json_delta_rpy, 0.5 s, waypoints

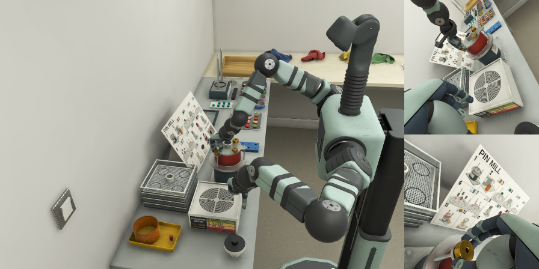R 528 -165 213, 0 -1 -100, 72 -70 1, 23, tips 13 20 104, 21 56 106, 5 56 105, -8 36 47. L 389 198 293, 0 0 -100, -49 87 0, 41, tips 13 -2 104, 12 -76 106, 5 -37 63, -8 -34 56. Base. Camera 303 1048 1118, 19 -81 -55, -98 -20 -5

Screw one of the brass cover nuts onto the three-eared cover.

{"right": {"position": {"x": 0.4, "y": 0.9, "z": -1.6}, "rotation": {"roll": 0.7, "pitch": 0.6, "yaw": 35.5}, "grip": 0.45, "thumb": {"thumb_x": -1.1, "thumb_y": -5.3, "thumb_z": 0.9}, "index": {"index_x": -1.0, "index_y": 8.3, "index_z": -0.2}, "middle": {"middle_x": 0.0, "middle_y": 6.8, "middle_z": 0.0}, "ring": {"ring_x": 0.0, "ring_y": -2.0, "ring_z": 5.0}}, "left": {"position": {"x": -0.1, "y": 0.3, "z": -0.1}, "thumb": {"thumb_x": -0.4, "thumb_y": -0.1, "thumb_z": -0.4}, "index": {"index_x": 0.1, "index_y": 0.5, "index_z": 0.0}, "middle": {"middle_x": 0.0, "middle_y": 0.0, "middle_z": 0.7}, "ring": {"ring_x": 0.0, "ring_y": 0.0, "ring_z": -0.7}}}
